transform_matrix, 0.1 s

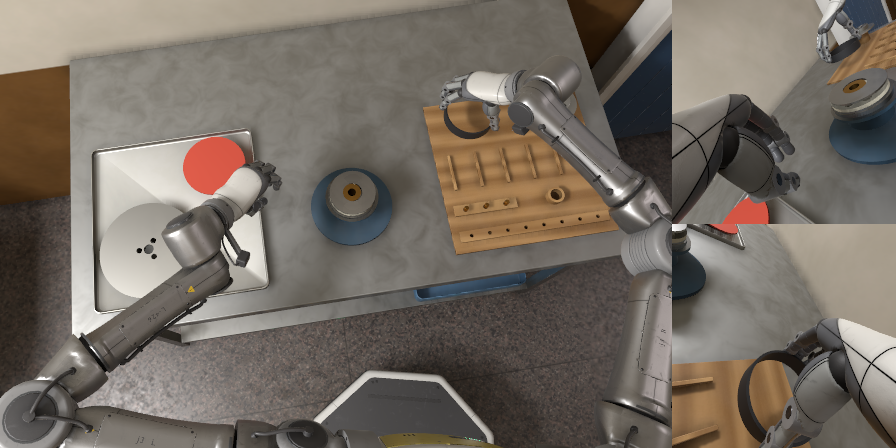R 791 -53 82, 1 2 -100, 48 88 2, 104, tips 9 -11 133, 25 108 135, 7 110 135, -11 107 131. L 571 359 114, 30 -16 -94, -84 43 -34, 22, tips 15 -32 134, 25 -70 136, 6 -69 136, -11 -70 131. Base. Camera 198 177 1138, 29 4 -95, 7 -100 -2
right matrix: -0.880 0.476 0.008 0.791 0.476 0.879 0.017 -0.053 0.001 0.019 -1.000 0.082; gripper: 0.104; thumb: 0.009 -0.011 0.133; index: 0.025 0.108 0.135; middle: 0.007 0.110 0.135; ring: -0.011 0.107 0.131
left matrix: -0.458 -0.835 0.305 0.571 -0.889 0.430 -0.157 0.359 0.000 -0.343 -0.939 0.114; gripper: 0.022; thumb: 0.015 -0.032 0.134; index: 0.025 -0.070 0.136; middle: 0.006 -0.069 0.136; ring: -0.011 -0.070 0.131
base: 0.000 0.000 0.000

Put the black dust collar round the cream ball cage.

right matrix: -0.862 0.506 0.008 0.766 0.506 0.862 0.015 -0.022 0.001 0.017 -1.000 0.118; gripper: 0.090; thumb: 0.009 0.009 0.137; index: 0.024 0.099 0.137; middle: 0.006 0.101 0.135; ring: -0.011 0.104 0.132
left matrix: -0.458 -0.835 0.305 0.571 -0.889 0.430 -0.156 0.359 0.000 -0.343 -0.939 0.114; thumb: 0.015 -0.031 0.134; index: 0.025 -0.069 0.136; middle: 0.006 -0.070 0.136
